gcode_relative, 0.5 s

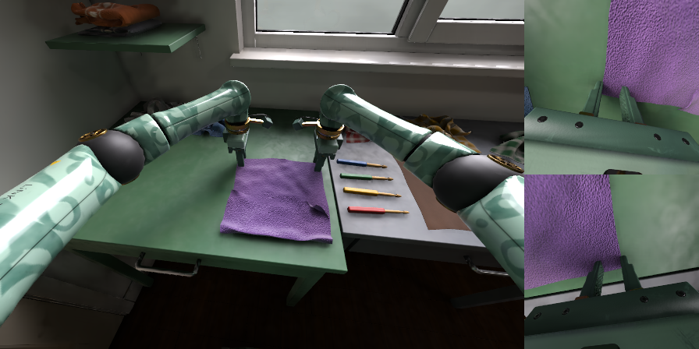R 670 -137 774, 1 0 -100, 100 -1 1, 29. L 672 113 774, 1 -1 -100, -100 0 -1, 29. Base. Head 5 48. Camera 226 7 1199, 67 6 -74, 9 -100 0

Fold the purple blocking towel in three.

T1 G91 G1 X0.1 Y0.1 Z-2.3 A0.0 B0.0 C0.0 S28.9
T2 G91 G1 X0.0 Y0.0 Z-3.0
